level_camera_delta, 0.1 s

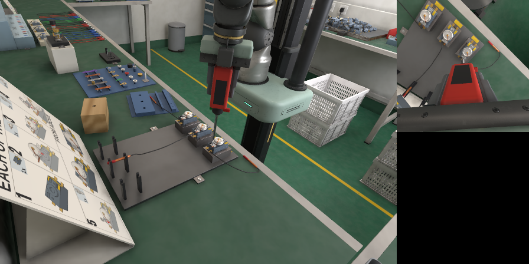R 77 275 547, 0 100 0, 99 0 -15, 42. Base. Camera 503, 5 60 80, 100 -8 0

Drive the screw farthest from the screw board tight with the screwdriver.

R502502500500500500478 B500500500
